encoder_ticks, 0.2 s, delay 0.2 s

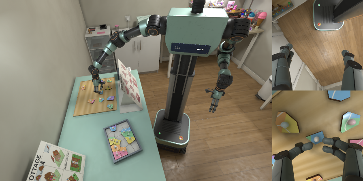R joints -30 65 57 87 -52 -39, 204 -706 34, 0 0 -100, 100 0 0, 22, tips 0 -20 130, 12 19 131, -12 19 131. L joints -47 7 135 6 -88 1, 172 242 85, 0 -3 -100, -100 7 0, 126, tips 0 75 145, 12 -74 147, -12 -74 147. Torso joints 869. Base. Camera 1005 -65 930, -68 -24 -69, -29 96 -5
1712,2784,2696,3040,1459,1602,22,0,-20,130,12,19,131,-12,19,131,1518,2122,3585,2121,1042,2056,126,0,75,145,12,-74,147,-12,-74,147,869,0,0,2048

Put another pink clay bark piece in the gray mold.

1772,2740,2652,2978,1440,1579,10,0,-15,130,12,11,131,-12,11,131,1518,2123,3585,2121,1042,2056,126,0,75,145,12,-74,147,-12,-74,147,869,0,0,2048
